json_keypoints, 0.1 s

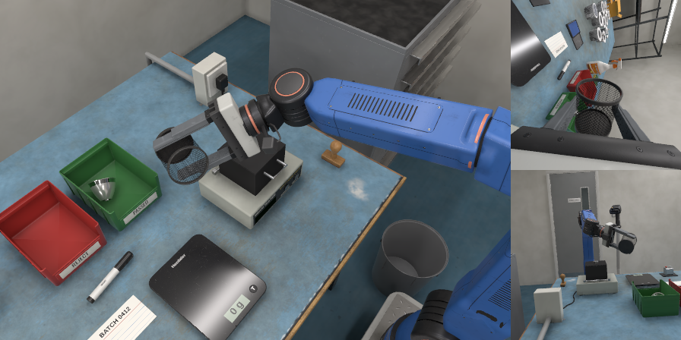R 899 171 255, 54 75 -37, 38 17 91, 78. Camera 436 483 893, 39 -48 -78, -78 -63 0
{"arm": {"points": [834.3, 81.1, 299.8, 880.6, 162.9, 210.4, 918.3, 179.9, 299.8]}}

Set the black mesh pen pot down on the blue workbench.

{"arm": {"points": [793.6, 65.8, 302.6, 829.5, 157.3, 220.7, 874.8, 164.4, 296.4]}}
